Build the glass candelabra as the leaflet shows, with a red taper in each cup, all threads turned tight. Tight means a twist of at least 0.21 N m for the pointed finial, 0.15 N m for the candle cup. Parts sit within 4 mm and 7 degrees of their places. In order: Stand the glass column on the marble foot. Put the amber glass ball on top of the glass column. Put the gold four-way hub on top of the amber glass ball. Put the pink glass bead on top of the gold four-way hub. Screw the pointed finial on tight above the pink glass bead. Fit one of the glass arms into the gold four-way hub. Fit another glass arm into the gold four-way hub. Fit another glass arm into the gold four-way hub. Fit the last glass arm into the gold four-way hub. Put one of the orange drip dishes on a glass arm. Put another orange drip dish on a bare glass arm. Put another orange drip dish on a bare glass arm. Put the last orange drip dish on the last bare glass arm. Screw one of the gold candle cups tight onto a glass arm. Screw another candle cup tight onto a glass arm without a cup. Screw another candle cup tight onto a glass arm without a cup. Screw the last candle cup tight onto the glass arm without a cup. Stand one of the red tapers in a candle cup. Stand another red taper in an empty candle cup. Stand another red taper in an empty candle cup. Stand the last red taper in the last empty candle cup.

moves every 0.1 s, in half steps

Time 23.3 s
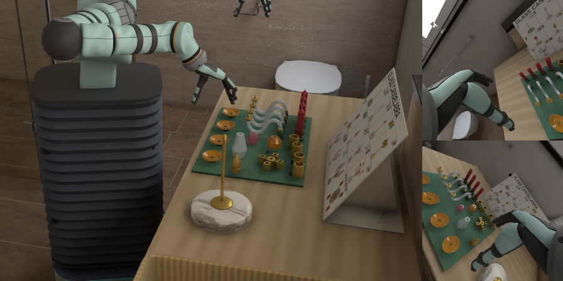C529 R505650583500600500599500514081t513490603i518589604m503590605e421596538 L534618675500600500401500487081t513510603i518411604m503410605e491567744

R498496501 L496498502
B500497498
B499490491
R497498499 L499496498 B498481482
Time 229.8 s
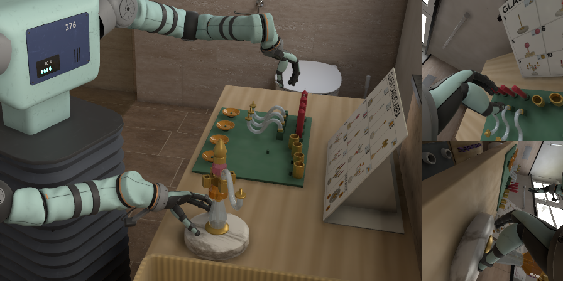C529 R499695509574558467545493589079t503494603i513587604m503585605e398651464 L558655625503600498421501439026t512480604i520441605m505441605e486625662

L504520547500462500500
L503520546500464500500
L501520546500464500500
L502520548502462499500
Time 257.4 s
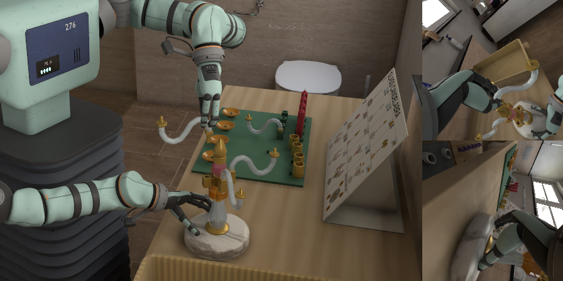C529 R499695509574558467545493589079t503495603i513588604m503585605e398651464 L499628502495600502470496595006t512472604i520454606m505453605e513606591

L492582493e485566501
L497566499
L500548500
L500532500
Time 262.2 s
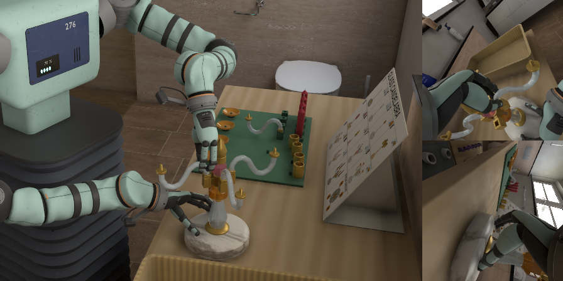C529 R499695509574558467545493589079t503494603i513587604m503585605e398651464 L499652501497600499461500592009t512474604i520453606m505451605e508624594

Lt500502500i500497500m500497500
Lt500506500i500490500m500492500
hold
Lt501502500
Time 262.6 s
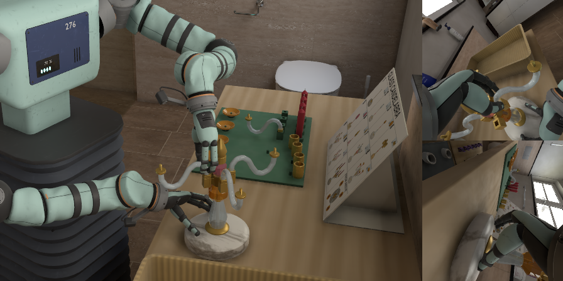C529 R499695509574558467545493589079t503494603i513587604m503585605e398651464 L499652501497600499461500592022t512479604i520444606m505444605e508624594

hold
hold
hold
L500486500
L500470500
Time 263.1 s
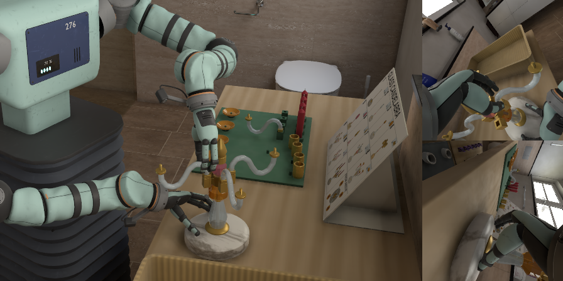C529 R499695509574558467545493589079t503494603i513587604m503585605e398651464 L499650501497600499461500592023t513478604i520443606m505443605e509623593

L500452500
L500436500
L504418503
L510410511502502499500t500502500i500499500m500498500
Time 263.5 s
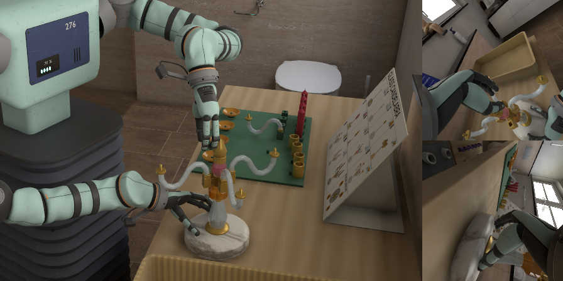C529 R499695509574558467545493589079t503494603i513587604m503585605e398651464 L499635502497600499462500592023t513478604i520443606m505443605e511614592

L530426532502506499500
L550452553500510500500
L562488565500512500500e506508569
L567520569502512499500e499530572
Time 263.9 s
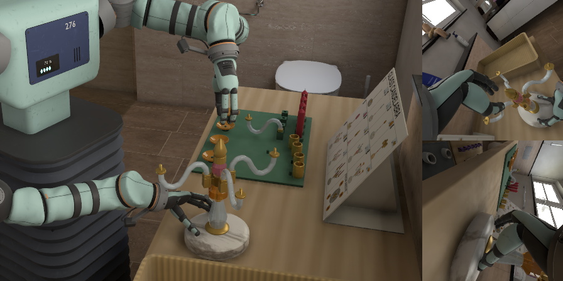C529 R499695509574558467545493589079t503494603i513587604m503585605e398651464 L510628513498600500469500595026t513480604i520442606m505441605e514609602

L567534569502512499500
L565538570502512499500
L562534574499512498500
L560530577499512498500
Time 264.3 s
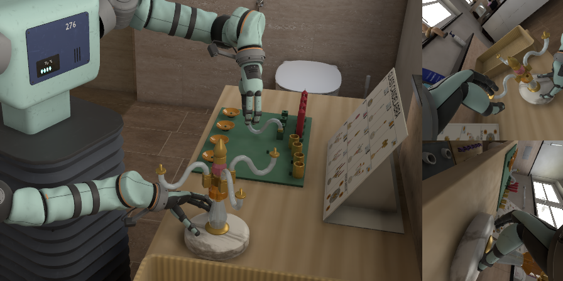C529 R499695509574558467545493589079t503494603i513587604m503585605e398651464 L525636530499600499478500598026t513480604i520442606m505441605e512615619

L557526581502512499500
L556524584502512499500e481512559
L553520585501512497500e478510558
L549516587501512497500e479502556
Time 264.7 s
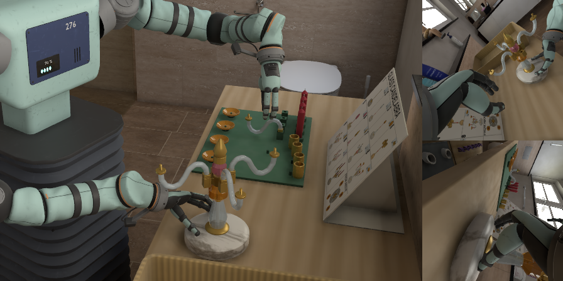C529 R499695509574558467545493589079t503494603i513587604m503585605e398651464 L537641548500600499487501599026t513480604i520442606m505441605e508617633

L546512591502512499500e479498551
L543512593502510499500
L540514592502510499500
L536518592501512497500
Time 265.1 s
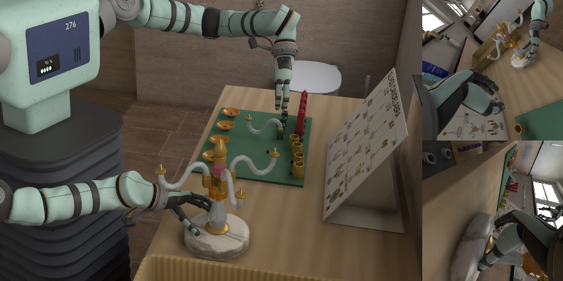C529 R499695509574558467545493589079t503494603i513587604m503585605e398651464 L547644569501600499496501600026t513480604i520442606m505441605e503617645

L532522594501512497500
L528526594502512499500
L522530592502512499500
L516536593502512499500
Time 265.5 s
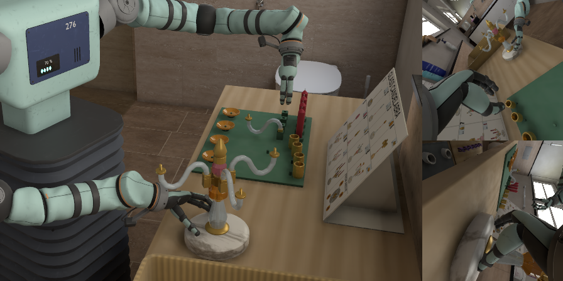C529 R499695509574558467545493589079t503494603i513587604m503585605e398651464 L553651590502600499505501600026t513480604i520442606m505441605e497617653

L512542593502512499500
L508544590502512499500
L504546588502510499500
L502548587502510499500
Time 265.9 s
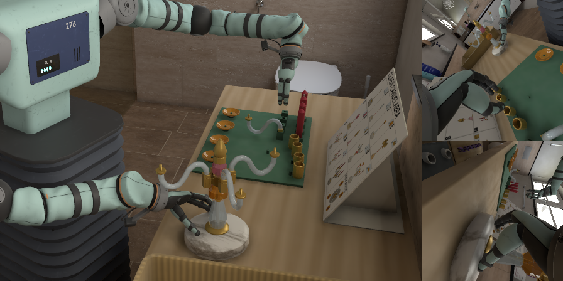C529 R499695509574558467545493589079t503494603i513587604m503585605e398651464 L555661611503600498514502599026t513480604i520442606m505441605e492619658

L501546585504512498500
L500546579504510498500
L500546556502508499500
L500544536
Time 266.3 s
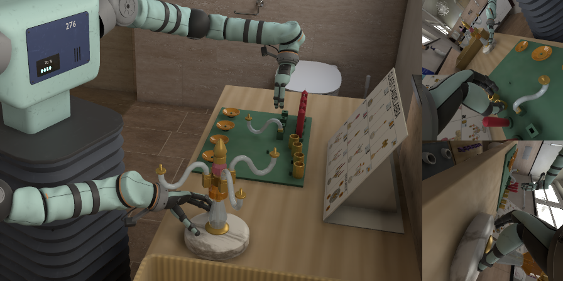C529 R499695509574558467545493589079t503494603i513587604m503585605e398651464 L555672626504600498521501598026t513480604i520442606m505441605e490622659

L499536516
L499526503
L498512496
L498502496
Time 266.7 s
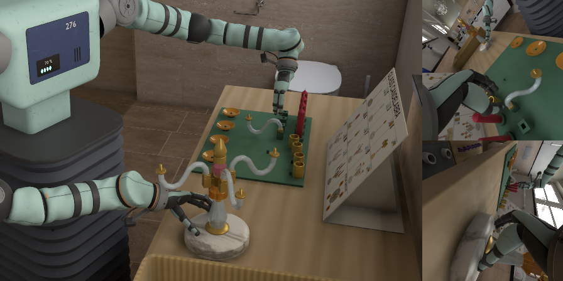C529 R499695509574558467545493589079t503494603i513587604m503585605e398651464 L555677627504600499521501598026t513480604i520442606m505441605e490625657

L499498498500502500500
hold
hold
hold
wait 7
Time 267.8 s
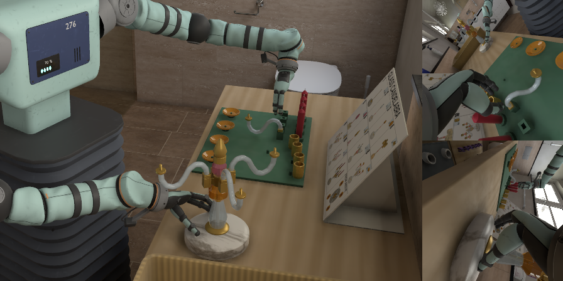C529 R499695509574558467545493589079t503494603i513587604m503585605e398651464 L555677627503600498522501598026t513480604i520442606m505441605e491625657

L498510496502498499500
L498522496
L499530498
L499536498
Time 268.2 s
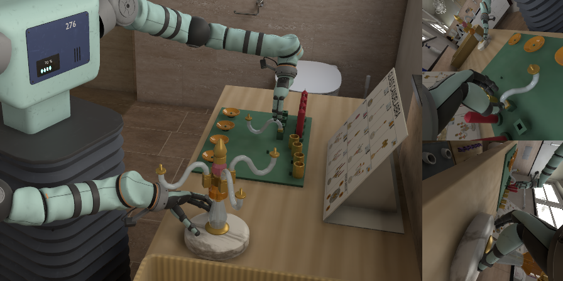C529 R499695509574558467545493589079t503494603i513587604m503585605e398651464 L555683627504600499521500598026t513480604i520442606m505441605e491627656

L499532498
L499520498
L499508498
hold
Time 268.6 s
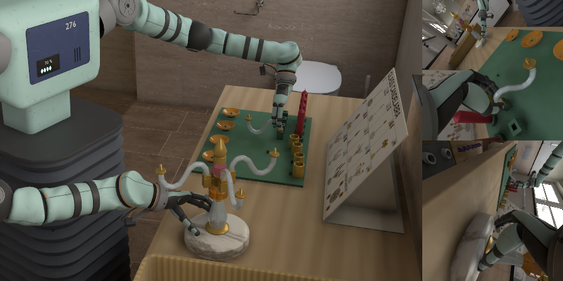C529 R499695509574558467545493589079t503494603i513587604m503585605e398651464 L555687627504600499521500598026t513480604i520442606m505441605e491630653

hold
Lt500498500i500504500m500503500
Lt500495500i500506500m500505500
Li500506500m500505500
Lt500496500i500506500m500505500
